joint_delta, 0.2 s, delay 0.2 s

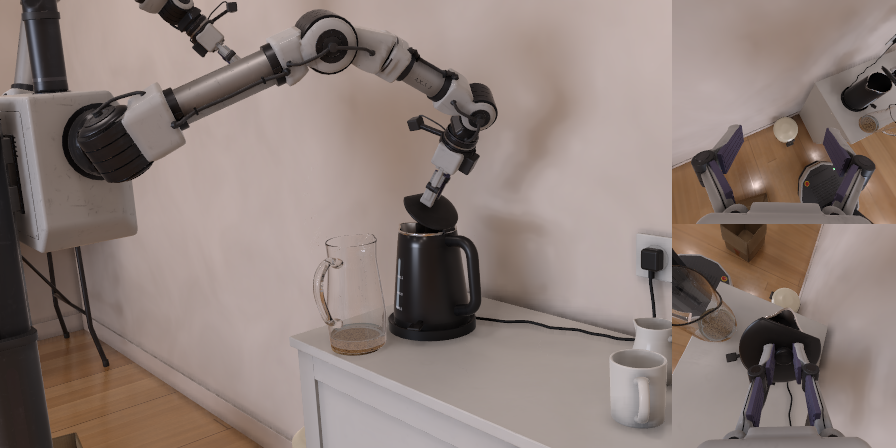R joints 119 24 58 24 -73 35, 666 -351 1083, 2 60 -80, 91 33 27, 22. L joints 170 8 105 24 -29 132, 599 230 1352, 61 -29 -73, -44 -90 -1, 96. Torso joints 742. Camera -403 -1496 1361, 57 79 -20, 80 -60 -7

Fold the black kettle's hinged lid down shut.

R491419504395532597492 L501501501499501500500
